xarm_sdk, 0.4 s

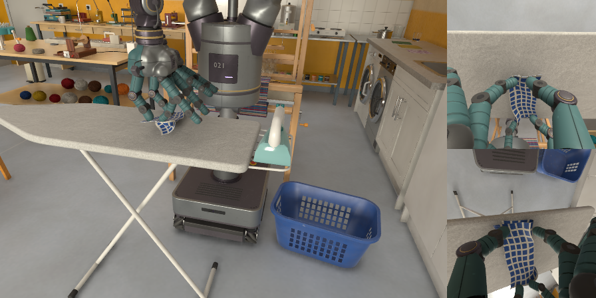R 522 -110 924, 6 32 -95, -2 95 32, 59, tips 0 -46 232, 37 164 207, 0 42 234, -37 164 207. L 744 -97 963, -1 0 -100, 0 -100 0, 20, tips 0 26 232, 37 -160 211, 0 -22 234, -37 -164 207. Camera 1642 345 1340, -87 -19 -46, -23 97 3
right.set_servo_cartesian([522.3, -110.0, 924.0, 161.4, 3.8, 180.0])
right.set_gripper_position(250)
right.move_thumb(0.0, -45.6, 232.2)
right.move_index(36.8, 164.2, 206.7)
right.move_middle(0.0, 42.1, 234.2)
right.move_ring(-36.8, 164.1, 206.7)
left.set_servo_cartesian([744.4, -96.6, 962.6, -179.8, 0.4, 0.3])
left.set_gripper_position(85)
left.move_thumb(0.0, 26.1, 232.4)
left.move_index(36.8, -159.8, 210.6)
left.move_middle(0.0, -22.4, 234.0)
left.move_ring(-36.8, -164.4, 206.5)

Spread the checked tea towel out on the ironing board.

right.set_servo_cartesian([521.5, -110.3, 922.6, 161.2, 3.7, 179.9])
right.set_gripper_position(256)
right.move_thumb(0.0, -47.4, 232.5)
right.move_index(36.9, 164.3, 206.9)
right.move_middle(0.0, 42.2, 234.1)
right.move_ring(-36.9, 163.6, 207.1)
left.set_servo_cartesian([743.8, -96.2, 956.7, -179.8, 0.4, 0.3])
left.set_gripper_position(89)
left.move_thumb(0.0, 25.4, 231.6)
left.move_index(36.9, -165.4, 205.0)
left.move_middle(0.0, -23.4, 235.0)
